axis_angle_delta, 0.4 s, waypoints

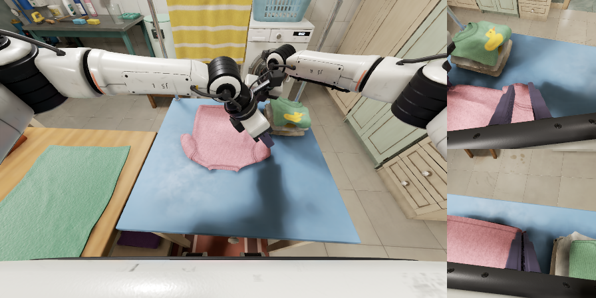R 690 -110 822, 39 18 -90, 0 -98 -20, 3. L 461 -136 873, 18 -52 -83, -94 -34 1, 31. Base. Head 0 52. Camera 145 0 1228, 61 0 -79, 0 -100 0

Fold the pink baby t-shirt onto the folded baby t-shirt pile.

right position: 0.0 0.0 0.0; rotation: 0.96 -0.18 0.22 0.1; gripper: 0.0
left position: -0.2 -0.4 -0.2; rotation: -0.62 -0.56 -0.55 0.4
base: 0.0 0.0 0.0
